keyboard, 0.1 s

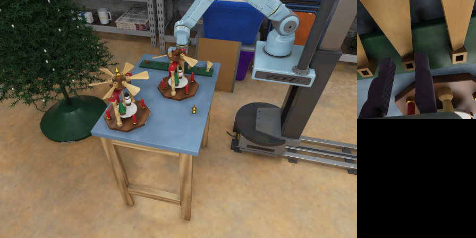R 7 778 1242, -1 100 -5, 97 0 -25, 25. Base. Camera 1580, -1 71 71, 100 2 0

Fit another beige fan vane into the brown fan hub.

> a1 f3
